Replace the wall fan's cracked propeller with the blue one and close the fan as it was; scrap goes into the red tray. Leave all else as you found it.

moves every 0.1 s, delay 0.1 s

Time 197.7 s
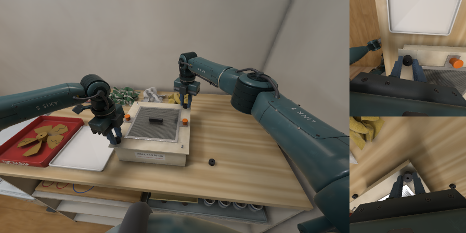C541 R513603389500600500589500454026e548545322 L446602335500600500528500596026e394543280

R500500500500525500500 L500500499500525500500
R500500500500547500500 L500500499500548500500
R500500500500558500500 L500500499500559500500
R500500500500560500500 L500500499499560501500
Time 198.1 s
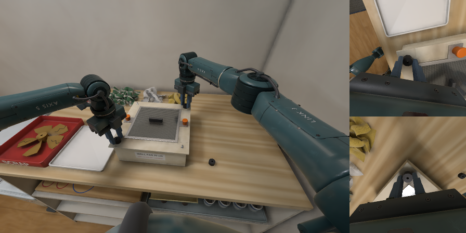C541 R513603389500600500558500419026e548545322 L446602335500600500569500573026e394543280

R500500500500559500500 L499500499499560501500
R500500500500559500500 L499500499499561501500e500496500
R500500500500560500500 L499500499499560501500
R500500499500560500500 L499500499499560501500
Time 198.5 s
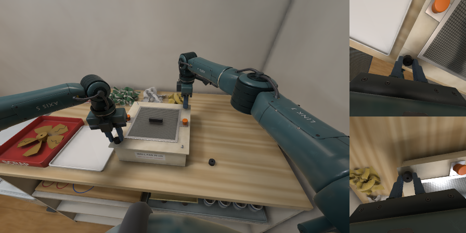C541 R513604389500600500473500404026e547545322 L446603335500600500600500491026e394543280

R500500499500560500500 L499500499500560501500
R500500499500560500500 L499500499500560501500
R500500499500559500500 L499501499500560501500
R500500499500559500500 L499501499500560501500
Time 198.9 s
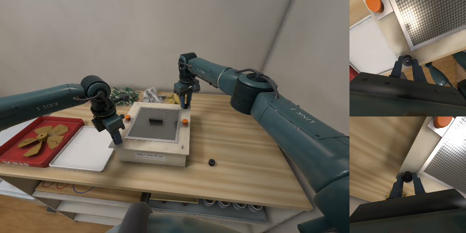C541 R513604389500600500408500462026e547546322 L446603335501600500555500417026e394543280

R500500499500560501500 L498501499500560501500
R500500499500560501500 L498501499500560501500
R499500499500560501500 L498501500500560501500
R499500499500559501500 L498501500500560501500
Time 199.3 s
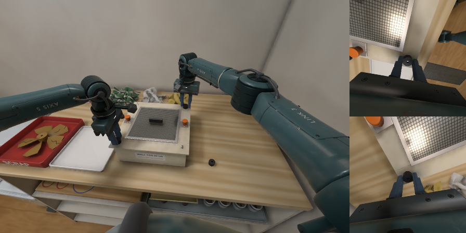C541 R514604389500600500413500549026e548546322 L446603335501600500469500405026e394543280

R499500499500559501500 L498501500500560501500
R499500499500560501500e502501500 L498501500500560501500e500496500
R499500499500560501500 L499501500500560501500
R499500499500559501500 L499501500500560501500
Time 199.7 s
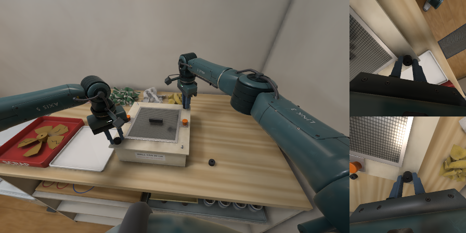C541 R514604389501600500484500599026e547546322 L446603335501600500406501465026e394542280

R499500499500559501500 L499501500500560501500
R499500500500556501500 L499501500500556501500
R499500500500535501500 L499501500500535501500
R499500500500512500500
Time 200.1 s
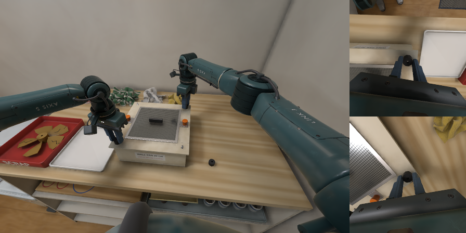C541 R514604389500600500562500579026e548546322 L446603335501600500411501546026e394543280

hold
L499501500500500501500
hold
R499500500500500500510 L499501500500500501510
hold
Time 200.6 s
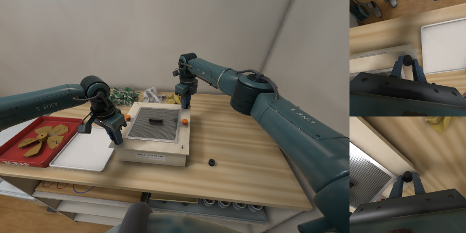C541 R514604389500600500565500576026e547546322 L446603335501600500413500549027e394543280

hold
L501499500
R501500500500496500500 L501499500500496500500
R500500500500475500500 L500499500500475500500
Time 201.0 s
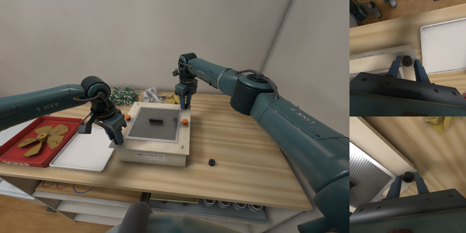C541 R513604389500600500564500577036e548546322 L446603335500600500413500549036e394543280

R500500500500453500500 L500500501500453500500
R500500500500443500500 L500500501501443500500
R501500500500440500500 L500500500501440500500
R501500500500440500500 L500500499500440500500e500498500
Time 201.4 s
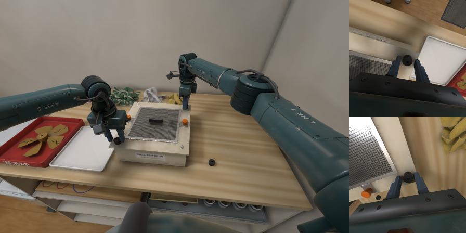C541 R513604389500600500501500600036e548546322 L446603335500600500402500482036e394543280

R500500500500441500500 L500500499500441499500
R500501500500441500500 L500500500501441500500
R500501500500440500500 L500501500500440500500
R500500500501440500500 L501500500500440499500
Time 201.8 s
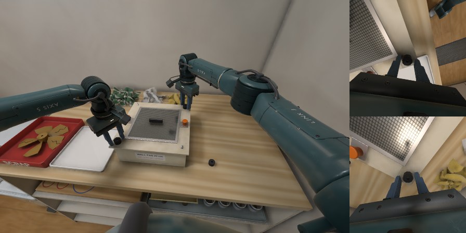C541 R514605389500600500422500563036e548546322 L446603335500600500453500412036e394543280

R500500500501440500500 L500500500501440500500e500499500
R500500500500441499500 L499500500501440500500
R500500500500441499500 L500500500500441500500
R499500500500440500500 L500500500500441500500e501499501
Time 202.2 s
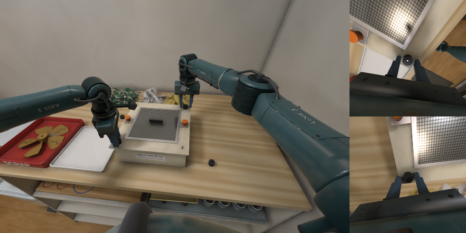C541 R514605389500600500402500478036e548546322 L446604335500600500540500409036e394544280

R500499501500440500500 L501499501501440500500
R500500500500441500500 L500499500501440500500
R500500500500440500500 L499501500500441499500
R500500500500440500500 L500501500500441500500
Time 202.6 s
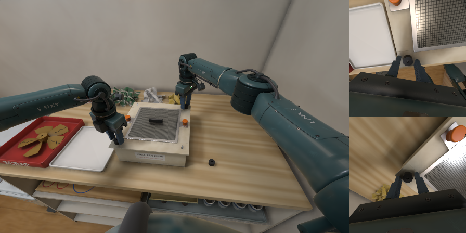C541 R513605389500600500457500410036e548546322 L446603335500600500597500474036e394544280

R500500500500445500464 L500500500500444500464e500498500
R500500500500466500500 L500499500500465500500
R500500500500487500500 L500500500500488500500
hold
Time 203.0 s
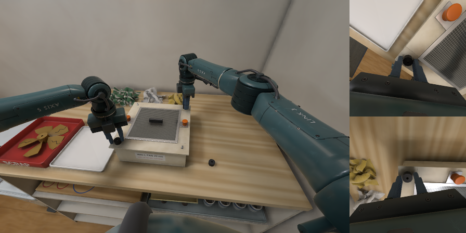C541 R513605389500600500519500402026e548546322 L446604335500600500593500538026e394543280

R500500500500504500500 L499500500500504500500
R500500500500526500500 L499500500500525500500
R500500500500548500500 L499500500500547500500
R500500499500557500500 L499500500500558500500
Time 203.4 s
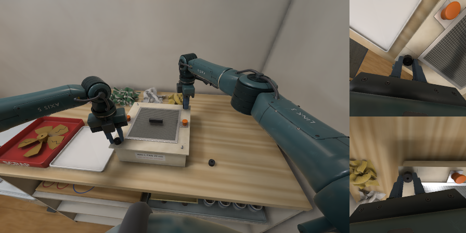C541 R513605389500600500494500400025e548546322 L446604335500600500599500513025e394544280

R500501499500559500500 L499500500500560500500
R500501499500560500500 L499500500500560500500
R500501500500560500500 L499500500500560501500
R500501500500560501500 L499500500500560501500
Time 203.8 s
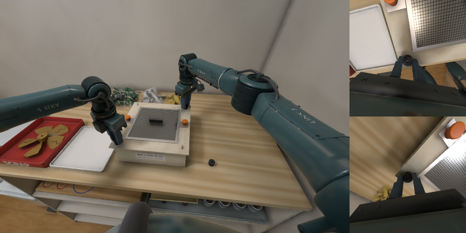C541 R514605389500600500419500442025e548546322 L446604335500600500573500431025e394544280

R500501499500560501500 L499500500500560501500
R500501499499560501500 L499500500500560501500
R500501499499560501500 L499500500500560500500
R500501500499560500500 L499500500500560500500
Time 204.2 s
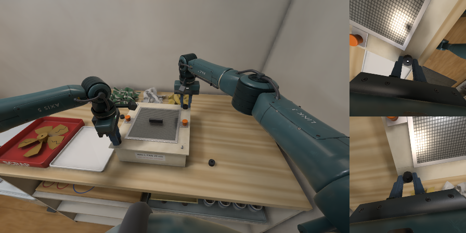C541 R514605389500600500404500528025e548546322 L446604335500600500491500400025e394544280

R500501500500559500500 L499500500500559501500
R500501500500559500500e500501500 L499500500500559501500e501496501
R500501499500560501500 L499500500500560501500
R500501499500560501500 L499500500499560501500
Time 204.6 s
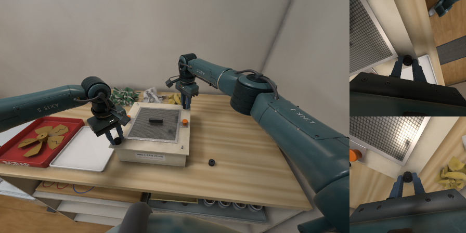C541 R514604389500600500462500592025e548546322 L446603335500600501417501445025e394543280

R500501500500560500500 L499500500499560501500
R500501500500560500500 L499500500500560501500
R500501499500556500500 L499501499500556501500
R500500499500536501500 L499501499500536501500
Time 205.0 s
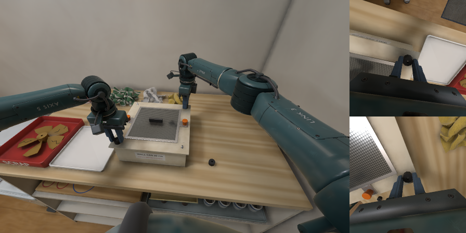C541 R514604389500600500547499588026e548546322 L446603335500600500404500529026e394543280

hold
R499500500499503500500 L499500500500503500500
hold
hold
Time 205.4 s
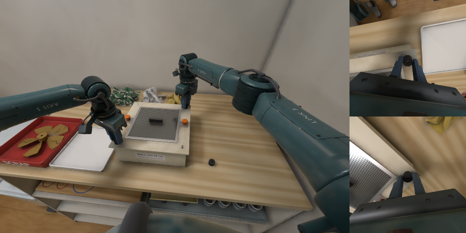C541 R514604389500600500564500577026e547546322 L446603335500600501413500549026e394543280

R499500500500501501516 L500500500500501500516
hold
R500500500500500500500
L500500500
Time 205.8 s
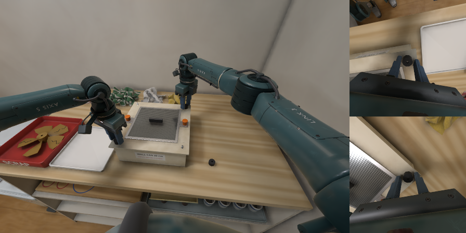C541 R513604389500600500565500576042e548546322 L446603335500600501413500549041e394543280

L500499500
R500495500 L500495500
R500488500 L500489500
R500479500 L500481500
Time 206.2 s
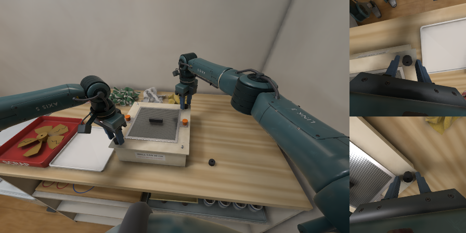C541 R513603389500600500565500576042e548545322 L446602334500600501413500549042e394542280

R500473500 L500475501
R500476500 L501478500
R501484500 L500485500
R500493500 L500493500
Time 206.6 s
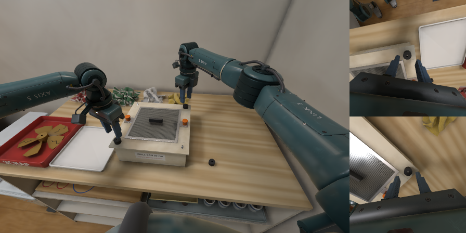C541 R513593389500600500565500576042e548540322 L446593335500600501413500550042e394538280

R500498500
hold
hold
B500501499
B500504494
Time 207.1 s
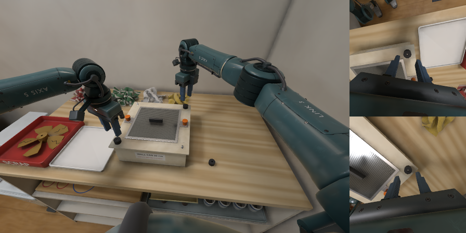C541 R513592389500600500565500576042e548540322 L446591335500600501413500549042e394538280

B500509488
B500513483
B501517477
B501521471
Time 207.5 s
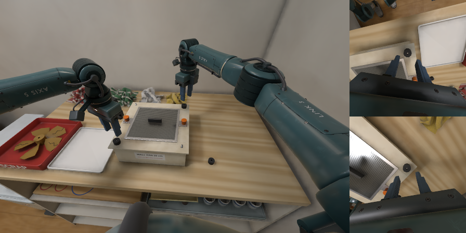C541 R514592389500600500565500576042e548540322 L446591335500600501413500549042e393538281

B501525467
B501528463
B501530458
B502532455
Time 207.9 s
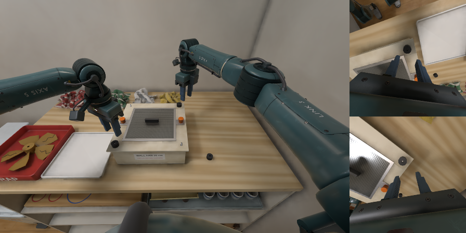C541 R514592389500600500565500576042e548540321 L446591335500600501413500549042e393538282

B502535453
B502536451
B502537449
B502537449
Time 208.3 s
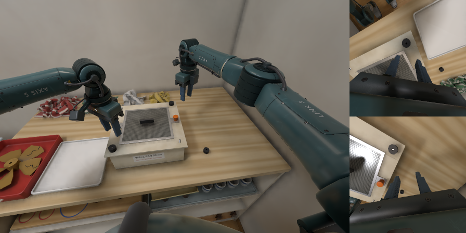C541 R514592389500600500565500576042e549540321 L446592335500600501413500549042e393538282

B502537449
B502537450
B502536451
B502534454
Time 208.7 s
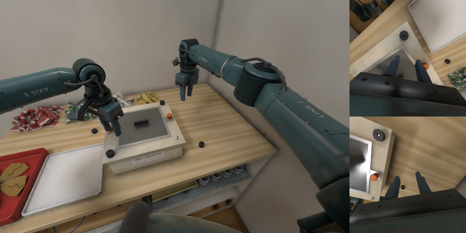C541 R514592389500600500565500576042e548540321 L446591335500600500413500549042e393538282

B502531457
B501528461
B501525465
B501522469
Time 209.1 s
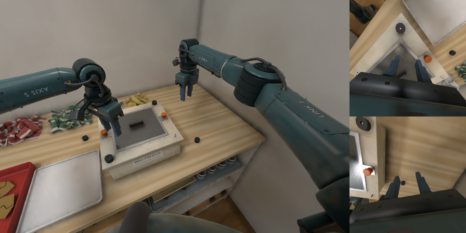C541 R514592389500600500565500576042e548540321 L446592335500600500413500549042e393538281

B501519474
B500515480
B500511486
B500506491
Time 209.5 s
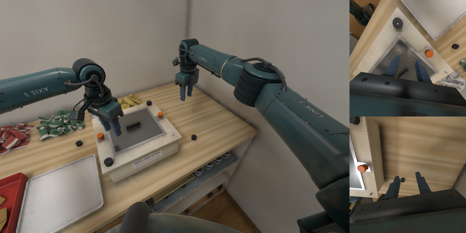C541 R514592389500600500565500576042e548540322 L446592335500600500413500550042e394538280

hold
hold
hold
hold
